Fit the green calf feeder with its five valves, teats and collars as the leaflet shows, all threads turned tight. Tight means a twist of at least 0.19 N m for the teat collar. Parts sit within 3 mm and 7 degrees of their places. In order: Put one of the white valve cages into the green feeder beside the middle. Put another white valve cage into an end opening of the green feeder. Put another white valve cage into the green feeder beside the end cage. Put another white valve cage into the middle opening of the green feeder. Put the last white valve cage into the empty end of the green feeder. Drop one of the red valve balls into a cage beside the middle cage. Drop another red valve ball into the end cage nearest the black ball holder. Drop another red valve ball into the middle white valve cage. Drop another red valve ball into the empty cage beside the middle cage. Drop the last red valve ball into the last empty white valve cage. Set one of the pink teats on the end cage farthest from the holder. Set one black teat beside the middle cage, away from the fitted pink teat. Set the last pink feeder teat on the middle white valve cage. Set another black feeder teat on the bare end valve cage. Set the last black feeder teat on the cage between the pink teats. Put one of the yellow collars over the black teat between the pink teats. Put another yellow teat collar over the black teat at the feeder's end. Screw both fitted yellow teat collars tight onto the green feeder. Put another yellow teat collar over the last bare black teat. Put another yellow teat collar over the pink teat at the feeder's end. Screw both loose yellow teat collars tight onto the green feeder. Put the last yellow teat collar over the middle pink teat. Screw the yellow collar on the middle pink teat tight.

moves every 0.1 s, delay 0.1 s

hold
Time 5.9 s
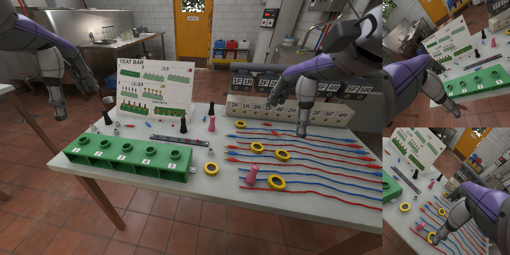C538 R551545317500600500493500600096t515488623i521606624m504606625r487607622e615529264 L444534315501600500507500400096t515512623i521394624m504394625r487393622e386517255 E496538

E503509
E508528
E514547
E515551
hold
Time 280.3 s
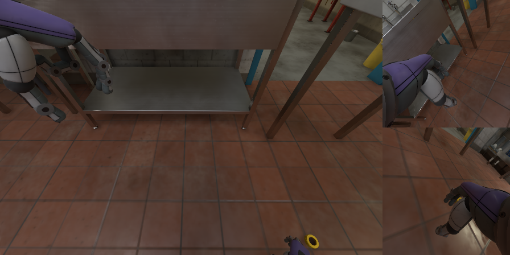C550 R594695249500600500574500568066t515506624i524587625m507587625r490540566e604581215 L459535292500600500451500413060t516491624i524416626m506416625r490460566e385528257 E500550

B510461499
B510461499
B510462499
B509463500
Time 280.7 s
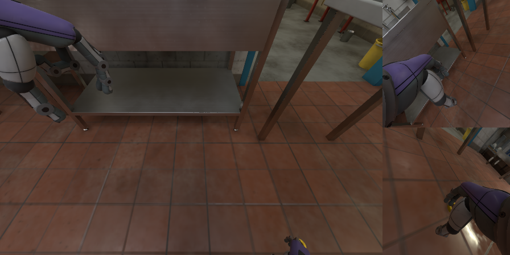C550 R594695249500600500574500568066t515506624i524587625m507587625r490540566e604581215 L459535292500600500451500413060t516491624i524416626m506416625r490460566e385528257 E500550

B509464500
B508467500
B508470500
B506475500
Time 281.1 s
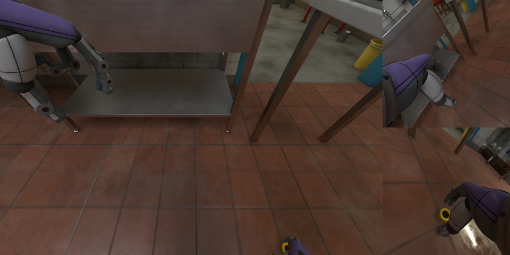C550 R594695249500600500574500568066t515506624i524587625m507587625r490540566e604581215 L459535292500600500451500413060t516491624i524416626m506416625r490460566e385528257 E500550

B505479499
B504483499
B503488500
B502493500
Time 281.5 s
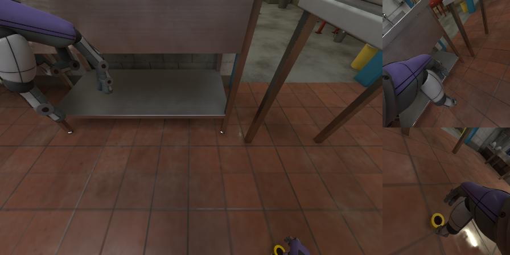C550 R594695249500600500574500568066t515506624i524587625m507587625r490540566e604581216 L459535292500600500451500413060t516491624i524416626m506416625r490460566e385528257 E500550

hold
hold
hold
hold
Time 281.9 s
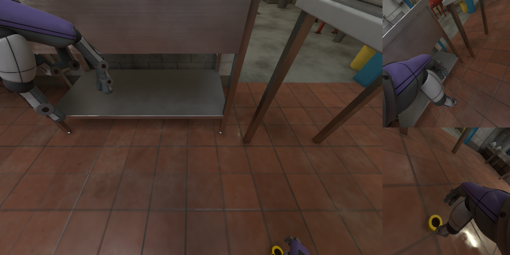C550 R594695249500600500574500568066t515506624i524587625m507587625r490540566e604581215 L459535292500600500451500413060t516491624i524416626m506416625r490460566e385528257 E500550

hold
R503510497t500504500i500499500m500499500
R506521495t501508500i499497500m500497500r500500499
R506529495t500501500i500498500m500499500r500500501
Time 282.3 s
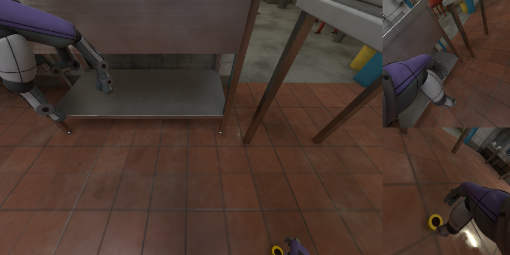C550 R595698249500600500574500568063t515508624i524587625m507586625r490540566e603581215 L459535292500600500451500413060t516491624i524416626m506416625r490460566e385528257 E500550

R504531497i500499500r500500501
R501530499
R500527500
R500521500
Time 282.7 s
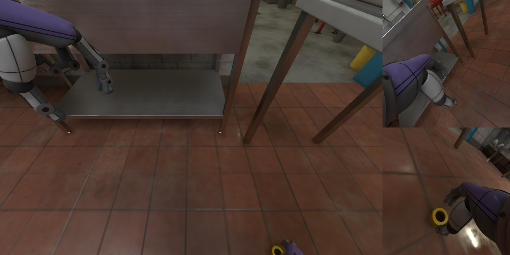C550 R596710248500600500573500568062t515509624i524585625m507586625r490540566e593590216 L459535292500600500451500413060t516491624i524416626m506416625r490460566e385528257 E500550

R500516500
R500509500
hold
R501500500
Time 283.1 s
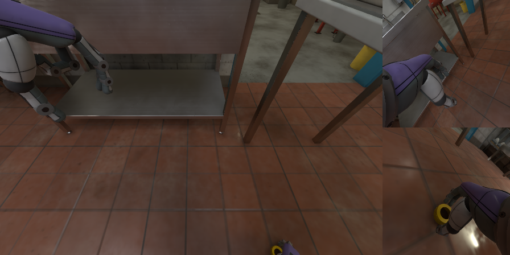C550 R596716248500600500574500568062t515508624i524585625m507586625r490540566e583595217 L459535292500600500451500413060t516491624i524416626m506416625r490460566e385528257 E500550

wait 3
Rt500506500i500495500m500495500
hold
Rt500506500i500495500m500495500
Rt500504500i500495500m500495500
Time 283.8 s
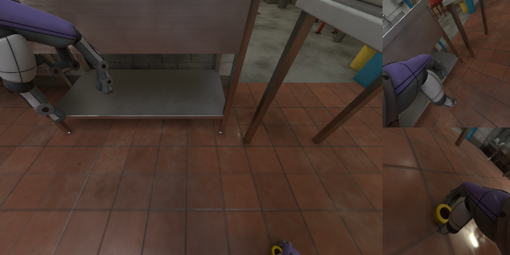C550 R596716248500600500574500568054t515512624i524582625m507582625r490540566e583595217 L459535292500600500451500413060t516491624i524416626m506416625r490460566e385528257 E500550

Rt500504500i500495500m500495500
Rt500503500i500495500m500495500
Rt500499500i500495500m499500500
Rt501507500i500497500m500498500r500500499
Rt501515498i499495499m500494499r500500497
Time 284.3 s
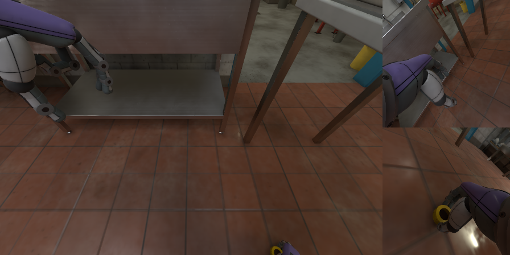C550 R596716248500600500574500568047t515514624i524575626m506577625r490540566e583595217 L459535292500600500451500413060t516491624i524416626m506416625r490460566e385528257 E500550

Rt502522496i499492498m500491497
Rt501520496i499491498r500500497
R500499500t501521496i499489498m500489497r500500497
R500491500t501520496r500500497
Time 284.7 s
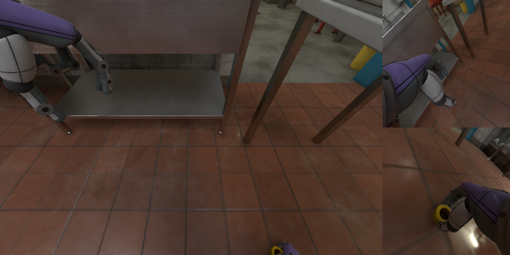C550 R596716248500600500574500568043t515518624i524575625m506576625r490540563e583595217 L459535292500600500451500413060t516491624i524416626m506416625r490460566e385528257 E500550

R500480500r500500497e528484496
R500472500e535478496
R500470500r500501497
R500472500
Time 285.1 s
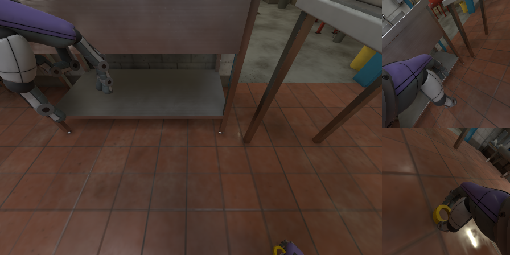C550 R596707248500600500574500568043t515518624i524575625m507576625r490540559e592590216 L459535292500600500451500413060t516491624i524416626m506416625r490460566e385528257 E500550

R500478500
R500483500m499490498r500501498
R500486500
R500492500
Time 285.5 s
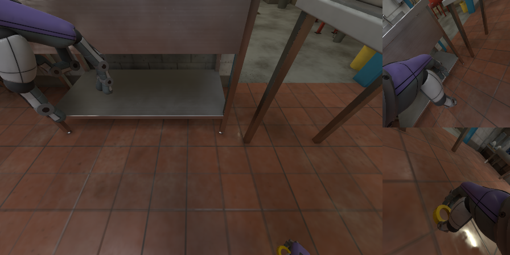C550 R596698248500600500574500568043t515518624i524575625m506576625r490542556e602583214 L459535292500600500451500413060t516491624i524416626m506416625r490460566e385528257 E500550

hold
hold
hold
B499501500
B497505500
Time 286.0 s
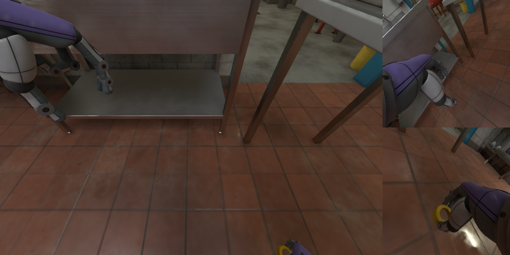C550 R596697248500600500574500568043t515518624i524575625m506576625r490542556e603581214 L459535292500600500451500413060t516491624i524416626m506416625r490460566e385528257 E500550

B494510500
B491515500
B489519500
B486523500
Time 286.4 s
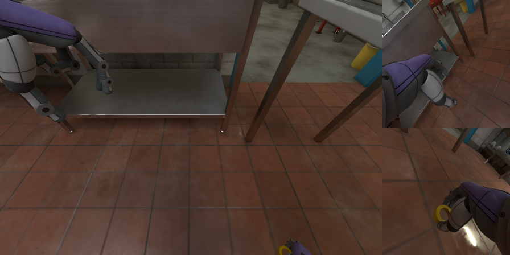C550 R596697248500600500574500568043t515518624i524575625m506576625r490542556e604581215 L459535292500600500451500413060t516491624i524416626m506416625r490460566e386528258 E500550

B483527500
B481531500
B479534500
B478536500
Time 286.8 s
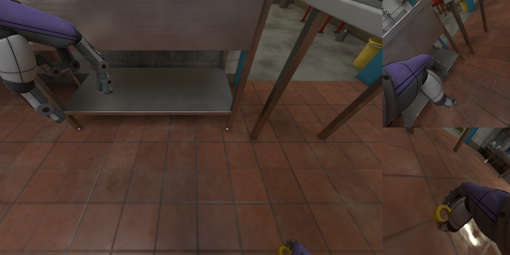C550 R596697248500600500574500568043t515518624i524575625m506576625r490542556e605581215 L459535292500600500451500413060t516491624i524416626m506416625r490460566e387528258 E500550

B477538500
B476539500
B476540500
B477539500
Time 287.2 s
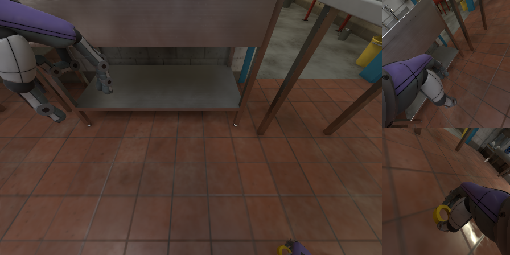C550 R596697248500600500574500568043t515518624i524575625m506576625r490542556e605581215 L459535292500600500451500413060t516491624i524416626m506416625r490460566e387528259 E500550

B477538500
B477537500
B479534500
B481531500
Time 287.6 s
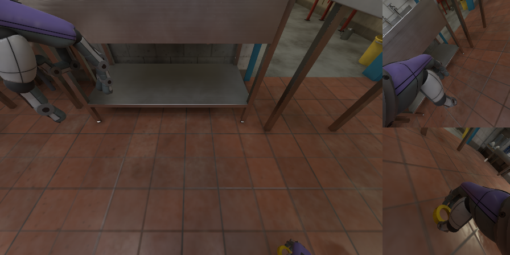C550 R596697248500600500574500568043t515518624i524575625m506576625r490542556e605581215 L459535292500600500451500413060t516491624i524416626m506416625r490460566e387528259 E500550

B484527500
B486523500
B489519500
B491514500
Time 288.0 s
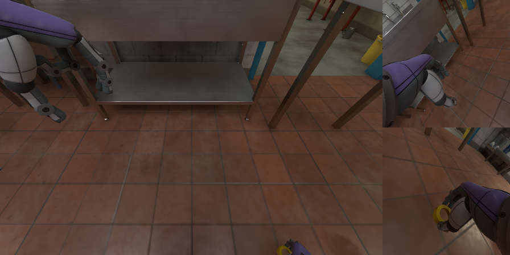C550 R596697248500600500574500568043t515518624i524575625m506576625r490542556e604581215 L459535292500600500451500413060t516491624i524416626m506416625r490460566e386528258 E500550

B494509500
hold
hold
hold
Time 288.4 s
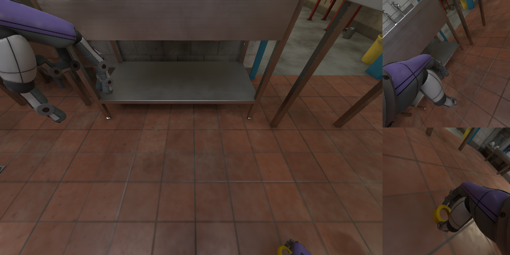C550 R596697248500600500574500568043t515518624i524575625m506576625r490542556e603581214 L459535292500600500451500413060t516491624i524416626m506416625r490460566e385528257 E500550

hold
hold
R498492508500498500500
R496482517500497500500
R494471527500495500500
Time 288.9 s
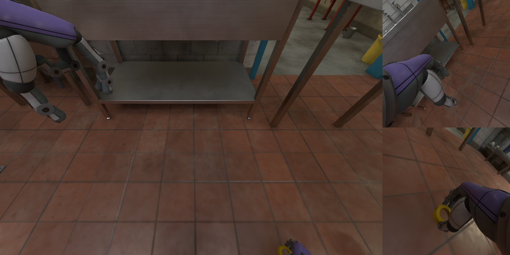C550 R596696248500600500573500568043t515518624i524575625m506576625r490542556e604581214 L459535292500600500451500413060t516491624i524416626m506416625r490460566e385528257 E500550

R492465532500493500500
R492461538500492500500
R491459539500492500500e517477516
R491459539500493500500e515477517
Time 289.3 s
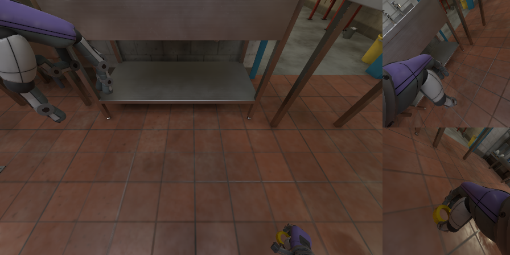C550 R593682261500600500567500574043t515518624i524575625m506576625r490542556e611573218 L459535292500600500451500413060t516491624i524416626m506416625r490460566e385528257 E500550

R491459539500493500500
R491461538500492500500
R491460539500492501500
R491459538500492501500
